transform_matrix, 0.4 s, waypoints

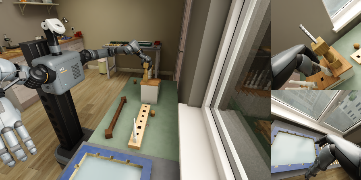R 468 -548 383, 1 0 -100, 91 -42 1, 96, tips 17 -13 122, 29 106 123, 6 107 125, -18 107 121. L 588 356 281, 5 3 -100, -99 -9 -5, 6, tips 17 -33 123, 24 -56 125, 6 -56 126, -14 -43 56. Base. Camera 872 -683 703, -30 81 -50, 94 34 -2
right matrix: 0.423 0.906 0.008 0.468 0.906 -0.423 0.004 -0.548 0.007 0.006 -1.000 0.383; gripper: 0.096; thumb: 0.017 -0.013 0.122; index: 0.029 0.106 0.123; middle: 0.006 0.107 0.125; ring: -0.018 0.107 0.121
left matrix: 0.092 -0.995 0.047 0.588 -0.995 -0.091 0.030 0.356 -0.025 -0.049 -0.998 0.281; gripper: 0.006; thumb: 0.017 -0.033 0.123; index: 0.024 -0.056 0.125; middle: 0.006 -0.056 0.126; ring: -0.014 -0.043 0.056
base: 0.000 0.000 0.000

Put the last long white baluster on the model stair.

right matrix: 0.423 0.906 0.005 0.471 0.906 -0.423 0.002 -0.546 0.004 0.003 -1.000 0.383; index: 0.029 0.106 0.124
left matrix: 0.092 -0.995 0.046 0.590 -0.996 -0.091 0.026 0.357 -0.021 -0.048 -0.999 0.278; gripper: 0.000; thumb: 0.018 -0.045 0.120; index: 0.024 -0.051 0.123; middle: 0.006 -0.047 0.123
